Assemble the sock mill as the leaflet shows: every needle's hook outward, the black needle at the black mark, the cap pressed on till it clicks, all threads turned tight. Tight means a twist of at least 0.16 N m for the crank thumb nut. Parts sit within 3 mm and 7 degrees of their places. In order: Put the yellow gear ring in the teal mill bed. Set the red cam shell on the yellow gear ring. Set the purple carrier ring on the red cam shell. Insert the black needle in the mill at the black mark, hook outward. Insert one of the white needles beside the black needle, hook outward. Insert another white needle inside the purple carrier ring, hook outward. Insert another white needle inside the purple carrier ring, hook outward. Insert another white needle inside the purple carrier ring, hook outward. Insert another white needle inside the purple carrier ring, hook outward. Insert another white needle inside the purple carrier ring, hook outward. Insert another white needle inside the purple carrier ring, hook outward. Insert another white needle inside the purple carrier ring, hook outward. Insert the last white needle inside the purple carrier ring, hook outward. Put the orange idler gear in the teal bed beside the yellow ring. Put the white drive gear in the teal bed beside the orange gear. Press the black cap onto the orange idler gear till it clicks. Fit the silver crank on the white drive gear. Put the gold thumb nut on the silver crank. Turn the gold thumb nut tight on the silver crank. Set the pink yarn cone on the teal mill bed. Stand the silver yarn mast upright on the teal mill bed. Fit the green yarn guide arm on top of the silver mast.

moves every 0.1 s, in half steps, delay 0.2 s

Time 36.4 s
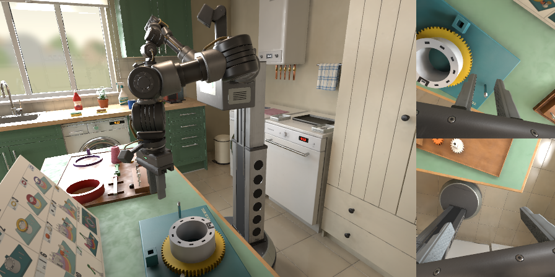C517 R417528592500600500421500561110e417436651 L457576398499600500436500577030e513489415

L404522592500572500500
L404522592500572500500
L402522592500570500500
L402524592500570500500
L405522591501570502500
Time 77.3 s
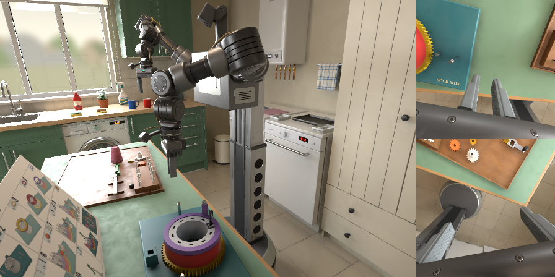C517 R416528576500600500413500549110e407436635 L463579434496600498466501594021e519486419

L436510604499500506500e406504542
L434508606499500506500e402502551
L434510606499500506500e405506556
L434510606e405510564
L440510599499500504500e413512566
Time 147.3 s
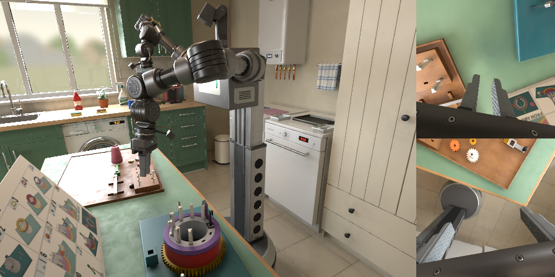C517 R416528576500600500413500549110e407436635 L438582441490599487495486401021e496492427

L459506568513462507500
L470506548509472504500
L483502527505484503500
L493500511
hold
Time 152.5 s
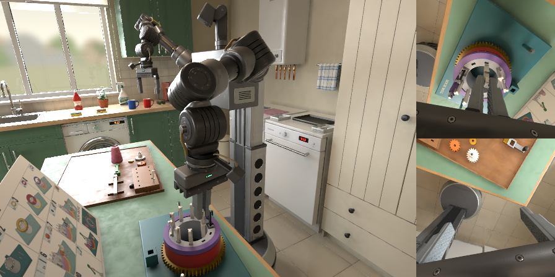C517 R416528576500600500413500549110e407436635 L490575369494599508421500438008e525489417

L500512502
L500512500
L500512500e501516496
L500512500
L502512500
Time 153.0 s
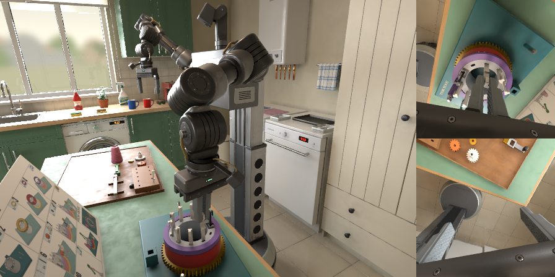C517 R416528576500600500413500549110e407436635 L490577369494599509421501439008e524490417

L502512500
L500512500
L500512500
L500512500
L500512500
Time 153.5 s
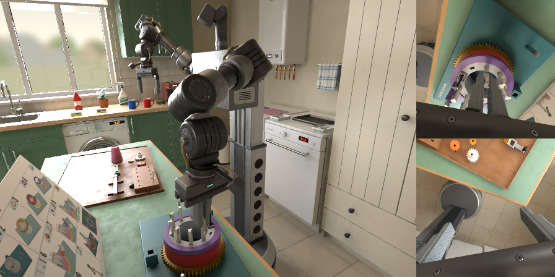C517 R416528576500600500413500549110e407436636 L490580369494599509421501439008e524494417

L500512500
L500512500
L500512500
L500512500
L500512500
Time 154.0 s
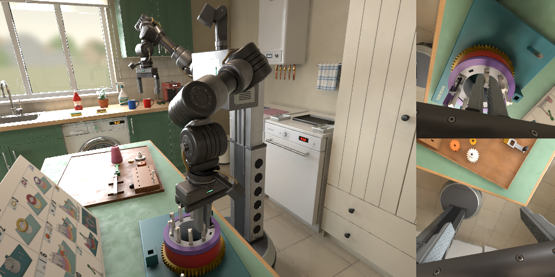C517 R416528576500600500413500549110e407436636 L490583369494599509421501439008e523496417

L500510500
hold
hold
L500502500500500500510
L500502500500500500507
hold
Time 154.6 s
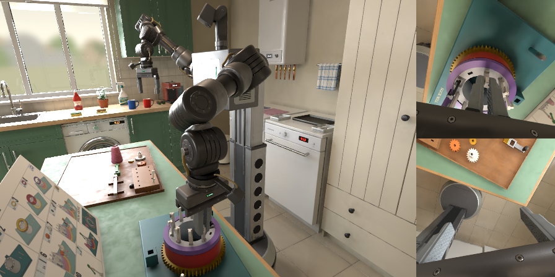C517 R416528576500600500413500549110e407436636 L490585369494599509421501439008e523497417

hold
L500488500
L500460502
L490446518500508502500
L473450553495528503500
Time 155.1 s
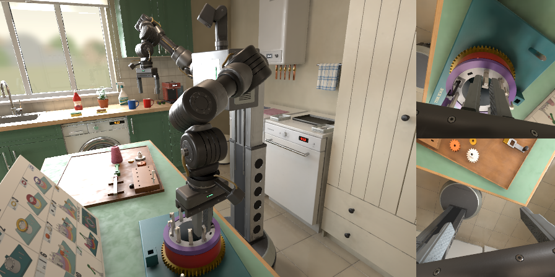C517 R416528576500600500413500549110e407436636 L490585369494599509421501439015e523497417

L455468586492546506506
L445486602492556506500
L442502608492558506500
L439510609492560506500e504488501
L437512609492560506500
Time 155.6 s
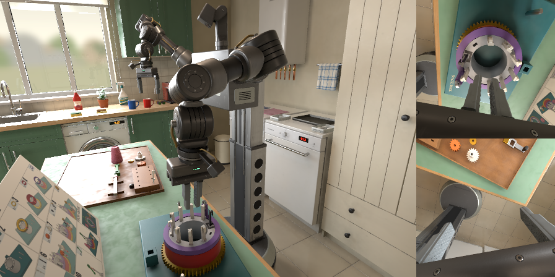C517 R416528576500600500413500549110e407436636 L483576384493599507408496462019e534488415

L439512611491560504500
L438510613491560504500
L441510609491560504500
L439510609491560504500
L441512609491560504500e426490517
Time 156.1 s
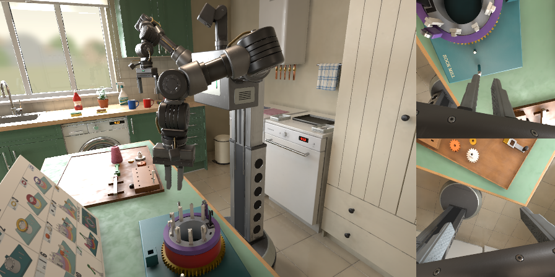C517 R416528576500600500413500549110e407436635 L468578411491600503401491513021e530486416

L439510611491560502500
L439510609491560502500
L441510609489560502500
L441510609489558502500
L445510604489556502500e402494551
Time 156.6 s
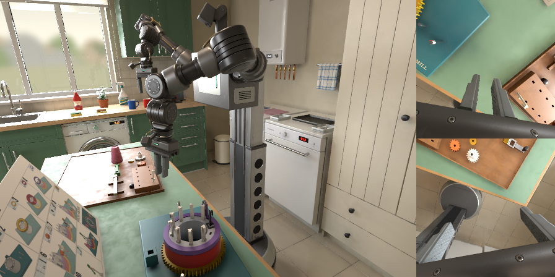C517 R416528576500600500413500549110e407436635 L453581438489599499422492561021e512484421

L449510593492550500500
L460506575492540500500
L471504555494530501500
L482504535496520501500
L492502517
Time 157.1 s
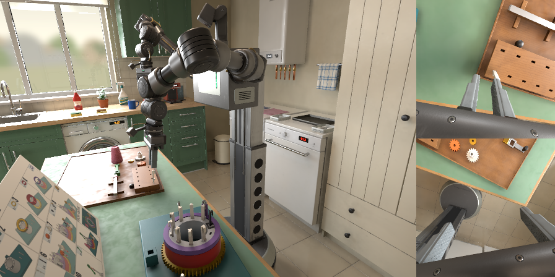C517 R416528576500600500413500549110e407436635 L440583462488599496457499590021e490483432

hold
hold
hold
L500522498
L500546498
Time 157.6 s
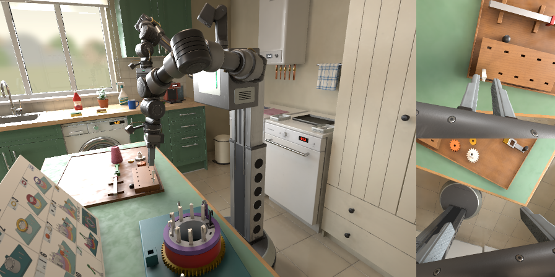C517 R416528576500600500413500549110e407436635 L437584467487599495465500594021e485484435

L500558498
L500550498500500500479
L500532500
hold
hold
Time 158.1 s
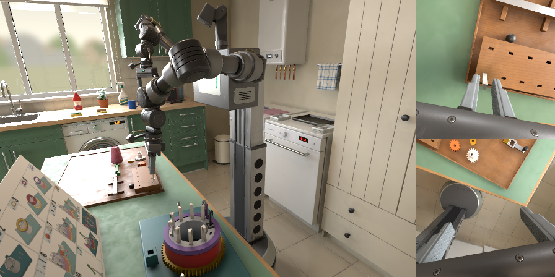C517 R416528576500600500413500549110e407436635 L437594467487599495465500594021e484491435

L502498500
hold
hold
hold
hold
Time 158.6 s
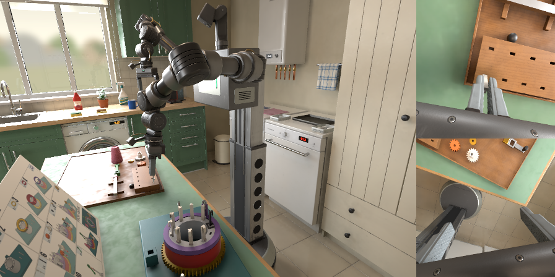C517 R416528576500600500413500549110e407436635 L437595467487599495465500594008e484492435

hold
hold
L500470500
L503440497e514452495
L513416478500504500500e535436484
L529414455500510498500e558436471
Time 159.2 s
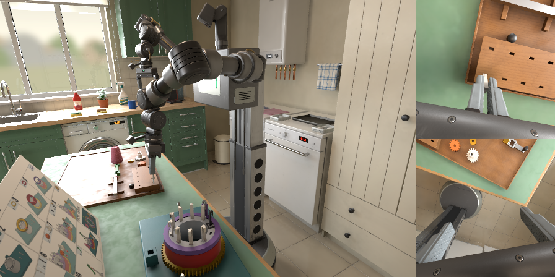C517 R416528576500600500413500549110e407436635 L437592466487599495465500594008e484491435

L546430427500516498500e584446456
L562450404500518498500e602464450
L569468391500520498500e610480450
L569472389500522498500e613484457
L569472391500522498500e610504462
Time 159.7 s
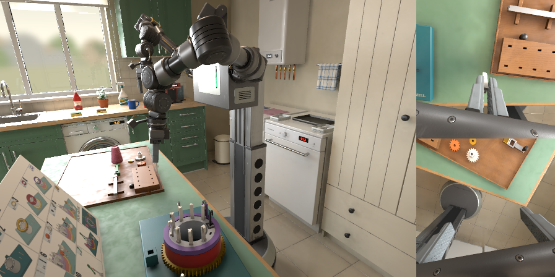C517 R416528576500600500413500549110e407436635 L447575451487599496475500597008e500478427

L569472391499522498500e606514468
L568474393499522498500e596510477
L569474389499522498500e588500486
L569472391500522498500e578498492
L569472391500522498500e567498495
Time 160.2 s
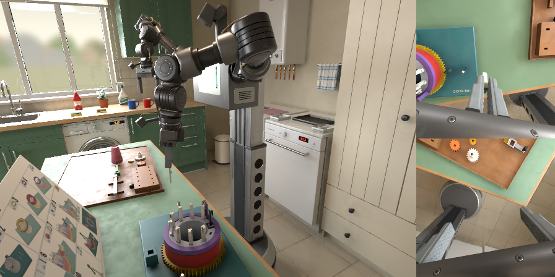C517 R416528576500600500413500549110e407436635 L464568423488599499494500600008e527478418

L568474393499522498500e554498498
L569474391498522500500e539494501
L569476391498522500500
L567486390500522500500
L560518401499520498500e497522495
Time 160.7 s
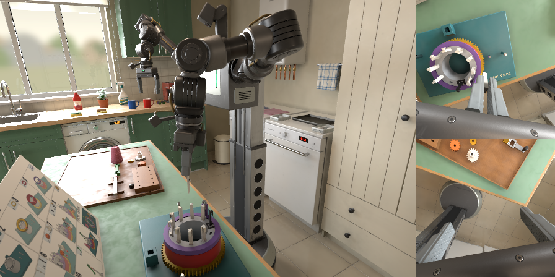C517 R416528576500600500413500549110e407436635 L482561396489599502513500599008e544477417

L552552418499516498500e486542490
L533574446499510498500e490556489
L515574473498506500500e492548492
L504550493e493526496
Le498506500
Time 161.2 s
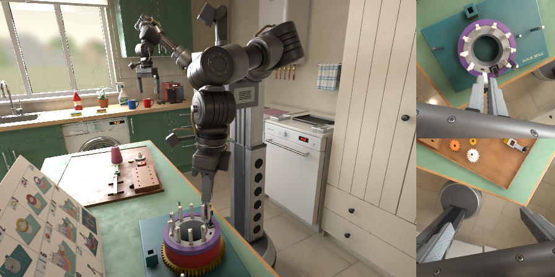C517 R416528576500600500413500549110e407436635 L494570376490599504526499596008e544484416

hold
L500498502
hold
hold
hold
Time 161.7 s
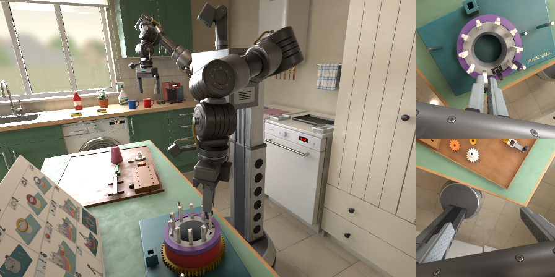C517 R416528576500600500413500549110e407436635 L494574375490599503527500596008e543487415

hold
hold
hold
hold
L500504500
L500510502500498500500
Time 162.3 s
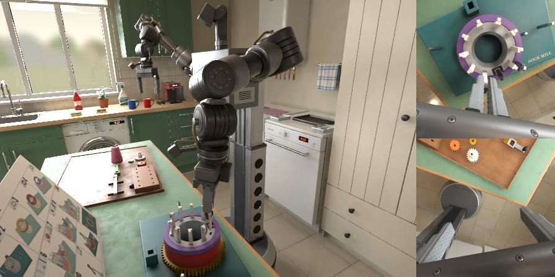C517 R416528576500600500413500549110e407436635 L494575375490599503527500596008e543487415

L500512502e502512499
L500512500e500516498
L502512500e502514499
L500512500e502512499
L500512500
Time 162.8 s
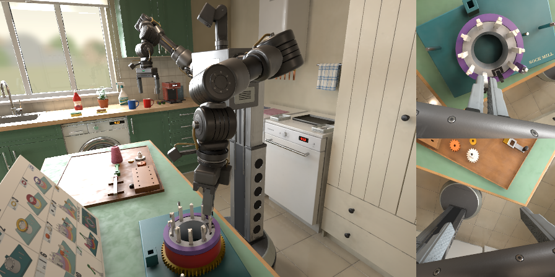C517 R416528576500600500413500549110e407436635 L494577375490599503526500596008e543489415

L500512500
L500512500
L500512500
L500512500
L500512502
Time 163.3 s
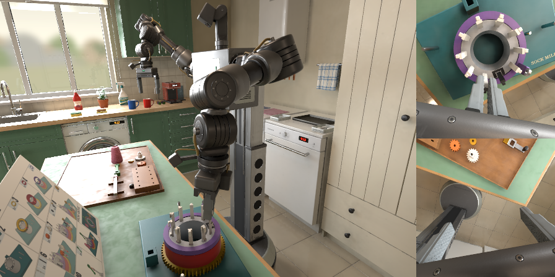C517 R416528576500600500413500549110e407436635 L494580375490599503526500596008e543491415

L500512500
L500512500
L500512500
L500510502
L500510500
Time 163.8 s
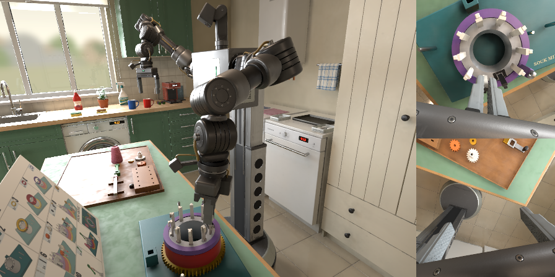C517 R416528576500600500413500549110e407436635 L494583375490599503526500596008e542493415

L502508500
hold
L500502502
hold
hold
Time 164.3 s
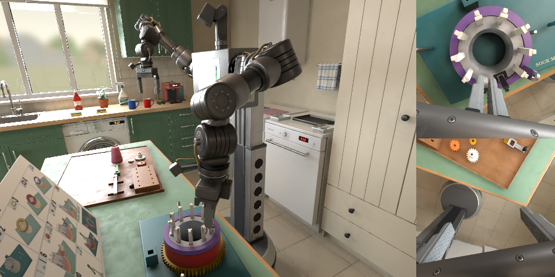C517 R416528576500600500413500549110e407436635 L494585375490599503526500596008e542494415

L500500500500500500510
L500500500500500500507
hold
hold
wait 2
L500494500
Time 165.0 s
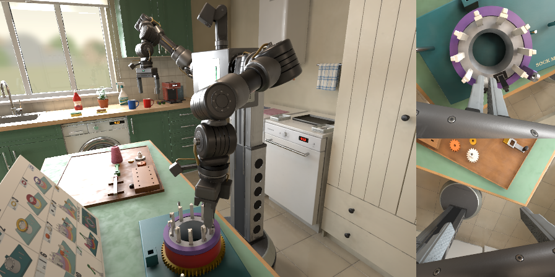C517 R416528576500600500413500549110e407436635 L494585375490599502526500596008e542494415

L500474500
L501454506
L503446530500502500500
L508452551500504500540
L510468562502506500500
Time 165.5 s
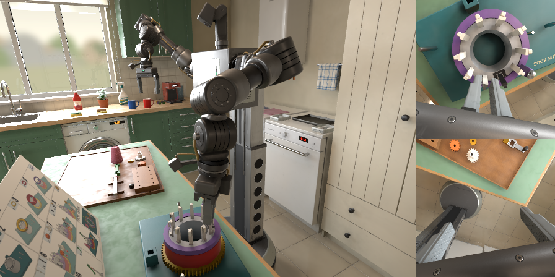C517 R416528576500600500413500549110e407436635 L494581376490599502526500596015e543492415

L509486556
L504498534
L501500513500502500500
hold
L500500500
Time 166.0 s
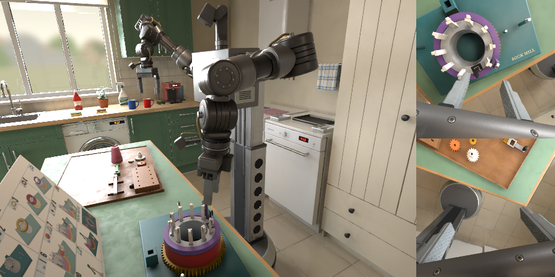C517 R416528576500600500413500549110e407436635 L496574388490599503529500596055e554490415

hold
hold
hold
hold
B500500498
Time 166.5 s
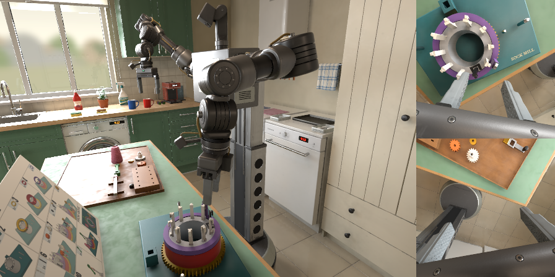C517 R416528576500600500413500549110e407436635 L496574388490599503530500595055e554490416

B500500489
B500500474
R499500504 L495498503 B500500466
B500500471
L498498501
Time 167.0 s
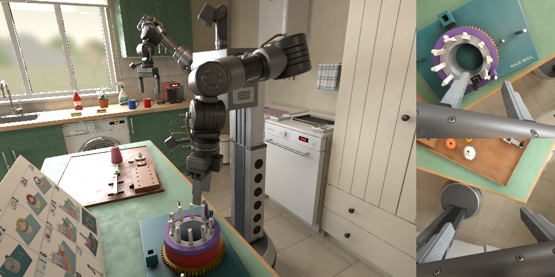C517 R417528581500600500416500553110e409436639 L487574389489599504535500594055e549490415

L505500497
R506498493
hold
hold
hold
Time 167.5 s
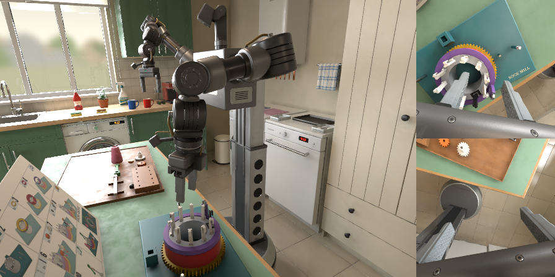C517 R417528585500600500418500557110e413436646 L480574391490599504538500592055e540489414

hold
L500500502
hold
hold
hold
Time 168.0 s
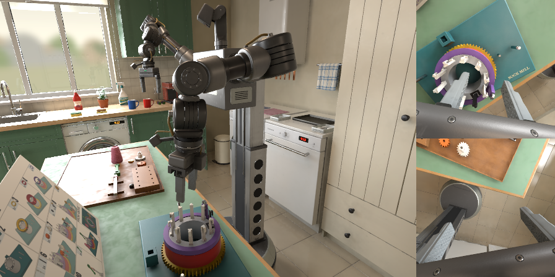C517 R416528586500600500418500557110e413436645 L480574391490599504538500592055e540489414

L490502518500502500500
L481504537
L470508559500504500500
L462512573502506500500
L450516591501508502500
